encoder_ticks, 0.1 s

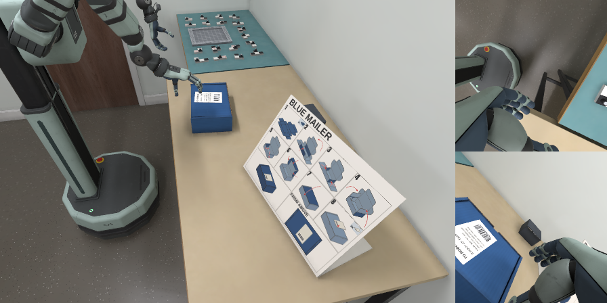R joints 139 23 12 130 22 41 -3, 501 -239 956, 24 -2 -97, 96 -13 24, 78, tips 13 -6 104, 18 84 106, 3 84 105, -11 85 102. L joints 123 69 46 124 52 2 128, 450 275 921, 78 -31 -55, 58 0 82, 60, tips 12 -3 105, 18 -76 105, 3 -75 106, -11 -76 102. Torso joints 747. Base. Camera 468 -1111 1511, 14 69 -71, 98 -20 1
3630,2311,2188,3522,2301,2515,2009,78,13,-6,104,18,84,106,3,84,105,-11,85,102,3446,2830,2573,3461,2638,2066,3510,60,12,-3,105,18,-76,105,3,-75,106,-11,-76,102,747,0,0,2048

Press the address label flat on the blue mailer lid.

3694,2382,2121,3627,2254,2624,1915,80,13,-7,105,18,86,105,3,85,105,-11,86,103,3446,2829,2573,3461,2637,2066,3510,60,12,-3,105,18,-75,105,4,-76,106,-11,-76,102,747,0,0,2048
